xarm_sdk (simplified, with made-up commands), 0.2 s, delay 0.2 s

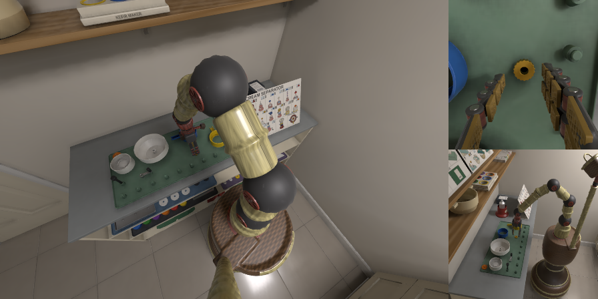R 508 -32 63, 0 -1 -100, -97 25 0, 52. Base. Camera 28 147 820, 40 -35 -85, -66 -75 0
arm.set_servo_cartesian([508.3, -31.8, 63.4, 179.9, -0.7, -104.4])
arm.set_gripper_position(332)
base.move(0.0, 0.0, 0.0)

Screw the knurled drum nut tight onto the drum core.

arm.set_servo_cartesian([508.7, -30.5, 52.7, 179.9, -0.2, -104.3])
